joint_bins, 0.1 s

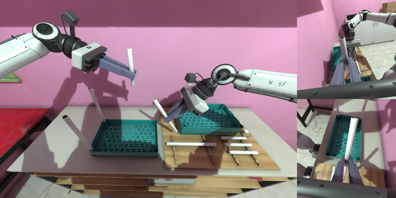R joints 100 51 -100 107 -62 58 -41, 447 -86 166, 0 58 -82, 100 -1 0, 13. L joints 93 49 -76 88 144 -67 124, 490 60 358, -5 -90 -42, -100 5 1, 13. Torso joints 298. Base. Head 0 40. Camera 156 0 518, 77 0 -64, 0 -100 0

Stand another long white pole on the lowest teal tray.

119 128 135 119 141 125 112 0 134 123 120 126 130 135 128 0 127 128 128 128 128 128
